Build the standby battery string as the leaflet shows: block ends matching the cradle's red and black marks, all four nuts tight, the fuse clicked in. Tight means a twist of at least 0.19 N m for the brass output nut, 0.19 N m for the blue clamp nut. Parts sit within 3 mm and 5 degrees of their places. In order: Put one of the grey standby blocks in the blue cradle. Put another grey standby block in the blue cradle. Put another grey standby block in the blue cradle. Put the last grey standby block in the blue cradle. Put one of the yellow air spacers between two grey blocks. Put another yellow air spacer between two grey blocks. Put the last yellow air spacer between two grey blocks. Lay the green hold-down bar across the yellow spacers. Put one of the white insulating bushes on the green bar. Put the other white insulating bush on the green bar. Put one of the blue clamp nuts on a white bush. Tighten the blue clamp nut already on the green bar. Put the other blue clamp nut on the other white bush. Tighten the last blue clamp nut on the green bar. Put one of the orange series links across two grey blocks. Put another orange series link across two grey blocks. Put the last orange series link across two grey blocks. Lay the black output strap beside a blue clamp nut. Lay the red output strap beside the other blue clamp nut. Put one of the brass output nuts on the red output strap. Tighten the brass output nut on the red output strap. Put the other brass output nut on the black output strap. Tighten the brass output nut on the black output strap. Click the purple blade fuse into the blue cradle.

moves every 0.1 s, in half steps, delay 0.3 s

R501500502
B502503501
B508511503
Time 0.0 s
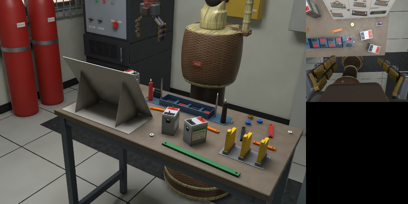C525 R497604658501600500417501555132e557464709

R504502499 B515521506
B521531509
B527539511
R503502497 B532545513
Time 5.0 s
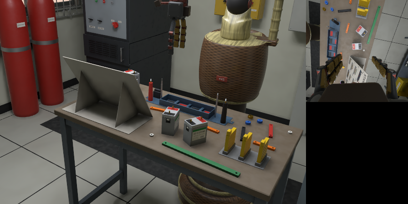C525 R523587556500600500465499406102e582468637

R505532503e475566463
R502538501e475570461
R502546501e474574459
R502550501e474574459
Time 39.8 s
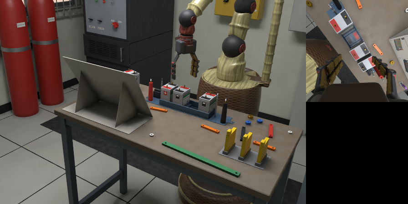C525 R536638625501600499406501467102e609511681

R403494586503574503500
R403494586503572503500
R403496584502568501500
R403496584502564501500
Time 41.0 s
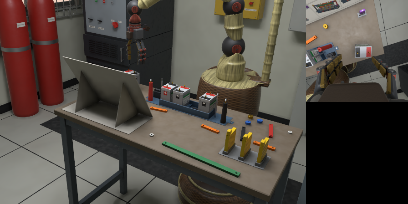C525 R475640677501600500437501577102e570521685

R502516501
hold
hold
hold
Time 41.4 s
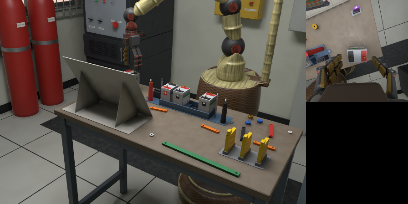C525 R473648678500600500437500577102e566523685

hold
R503510503
R503522503498500501500
R503536503
R501546504
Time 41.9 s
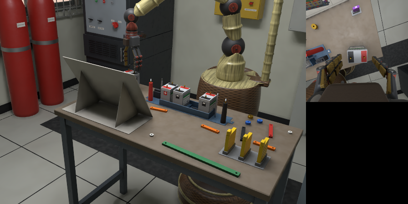C525 R473649678500600501437499577102e566524685

R502552501
R504550501500500500462
R502536501
R502522501
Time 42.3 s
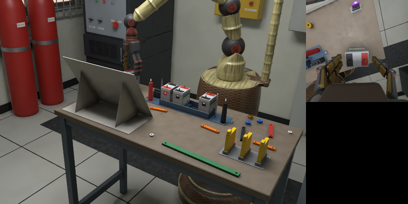C525 R472658679500600500437500577102e561527685

R502510501
hold
hold
hold
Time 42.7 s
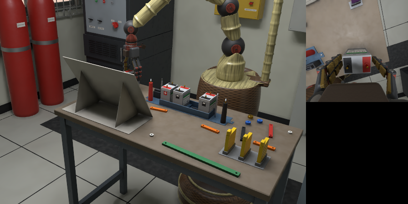C525 R472664679500600500437500577101e559529685

hold
hold
hold
hold
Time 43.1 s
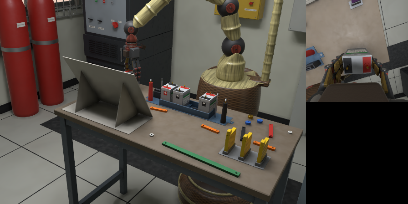C525 R472664679500600500437500577079e559529685

hold
R504490501
R504480501
R502464501
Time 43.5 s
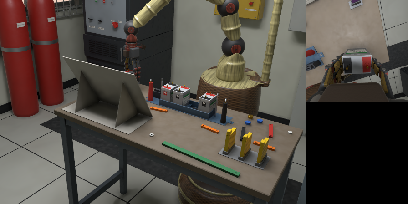C525 R472664679500600500437500577078e559529685

R502448501501500502500
R508420498
R514400492500496500500
R526390481500490500500
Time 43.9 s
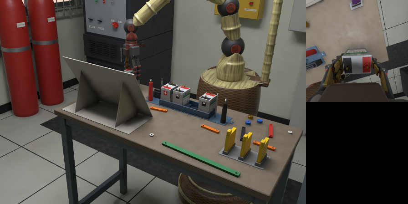C525 R473659679500600500437500577078e562527685

R540396471500486500500
R554404456500476500500
R566418447500466500500
R575434440500456500500
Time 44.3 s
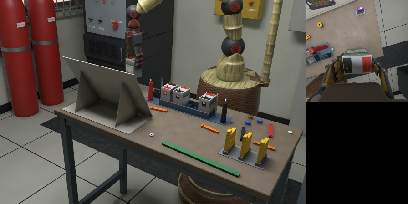C525 R478639674500600500432500573078e574519684

R580448435499446498500
R584462429499436498500
R586472429499430498500
R590480428499426498500
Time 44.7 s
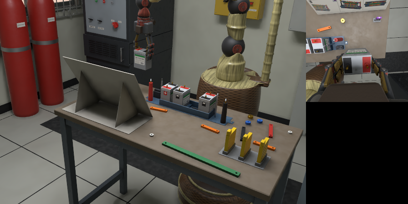C525 R493625661499600501412499548078e592513682

R590488426499422498500
R590492426499422498500
R588494426499424498500
R588496426499426498500
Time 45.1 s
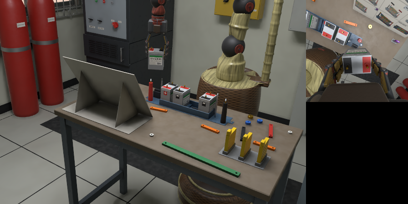C525 R511622645499600501400499495078e606510683

R590496426499430498500
R590496426499436498500
R588498426498444499500
R588506426498456499500
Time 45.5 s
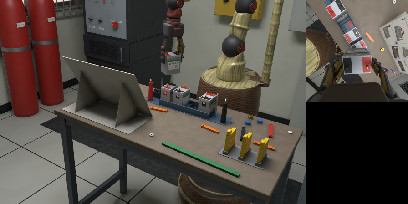C525 R530622628499600501418500443078e614509685

R584518429498468499500
R570548444499482498500
R551574459
R529586478
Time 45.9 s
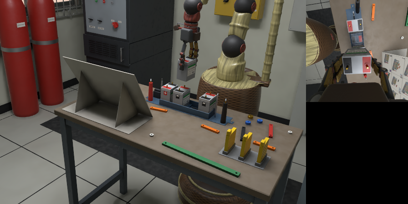C525 R548625612499600501441500419078e617510686

R511580493498500499500
R505562503
R503540503
R504524501
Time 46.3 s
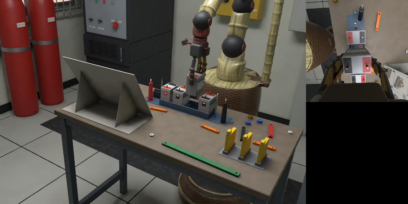C525 R555643606500600501443501418078e611512678

R504516501
R502506501
R502502501
hold
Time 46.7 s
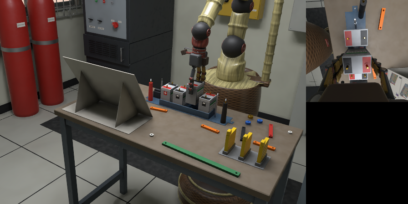C525 R555651607500600501443500418078e608513674

hold
R502492501
hold
hold
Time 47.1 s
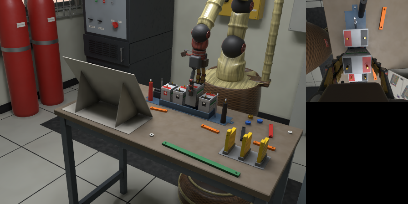C525 R555652607500600500443500418078e607514673

hold
R502494501
R502496501498498501500
R502500501
R502502501
R502504501
R502504501
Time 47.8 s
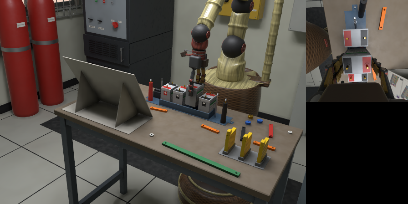C525 R555653607500600500444500417078e607514673

R504504501
R504504501
R502504501
R502502501
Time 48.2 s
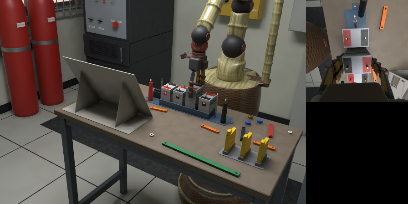C525 R555655607500600500444500417078e606514672

R502502501
R502504501
R502504501
R502504501
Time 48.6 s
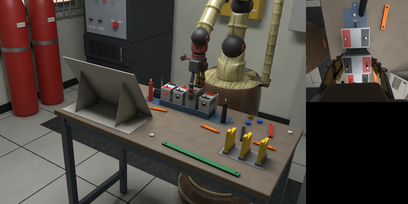C525 R555658607500600500444500417078e605515671

R502504501498500501500
R502504501
R502504501
R504504501
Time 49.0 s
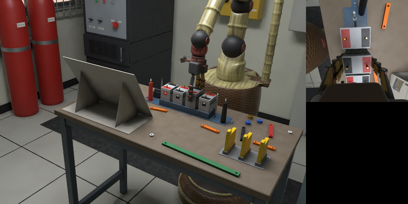C525 R555660607500600499444500417078e604516669

R504504501
R502504501
R502502501
Re471506462
